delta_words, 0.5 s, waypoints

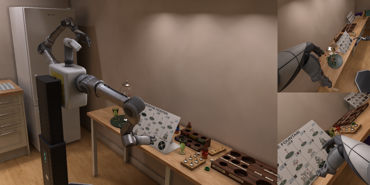R 90 861 1627, 16 34 93, 98 1 -17, 81, tips 11 2 134, 25 99 136, 7 99 135, -11 44 71. L -492 259 2156, 3 98 -18, -99 0 -14, 99, tips 9 6 133, 26 -109 135, 7 -109 135, -11 -44 72. Base. Camera 1782, 1 30 95, 100 -3 0

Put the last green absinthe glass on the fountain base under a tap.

R right 189 down 3 near 66 cw 7 open 1i500500500m500499500r500500500 L right 0 open 1t500501500i500500500m500500500r500500500 B500500500
